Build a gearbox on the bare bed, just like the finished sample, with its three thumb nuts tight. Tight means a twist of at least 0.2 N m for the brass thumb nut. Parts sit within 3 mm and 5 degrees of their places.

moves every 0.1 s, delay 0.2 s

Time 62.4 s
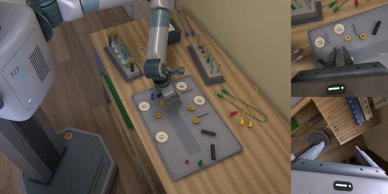C554 R418646258500600500474500403128e332580264 L527748425541591511525500403026e502650494

hold
L499500501500500500500
hold
hold
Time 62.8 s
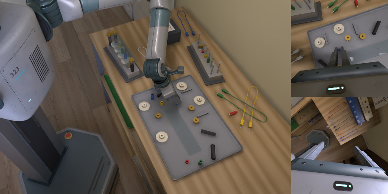C554 R418646258500600500474500403128e332580264 L527748425541591510524499403013e501650495

L499489501e501490498
L499477501
L501463502
L504457506
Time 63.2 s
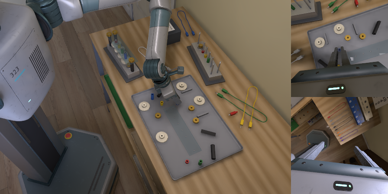C554 R418646258500600500474500403128e332580264 L527748425541591510524500403013e502650494

L513460517
L523466529e484478528
L532471541e479480535
L538472548e476481537
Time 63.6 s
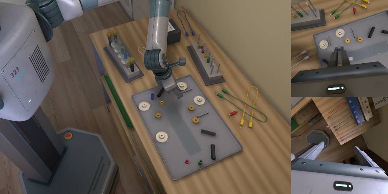C554 R417646258500600500474500403128e332580264 L529736426541591510524500403013e500642498

L541471552
L542471553
L542471553
L542472553e480491524
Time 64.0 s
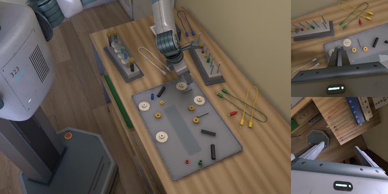C554 R418646258500600500474500403128e332580264 L541727440541591510524500403013e493636510

L543476554e482493521
L543481554e486496516
L541489552e490500511
L537496547
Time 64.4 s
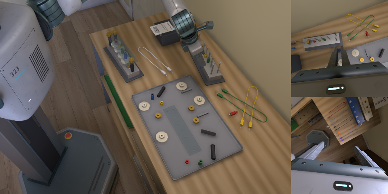C554 R418646258500600500474500403128e332579264 L556718456541591510524500403013e486633520

L527508534
L515516521
L506516509
hold
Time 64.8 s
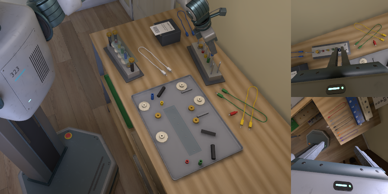C554 R418646259500600500474500403128e332580264 L569717471541591510524500403013e483633523

hold
hold
hold
L499502500
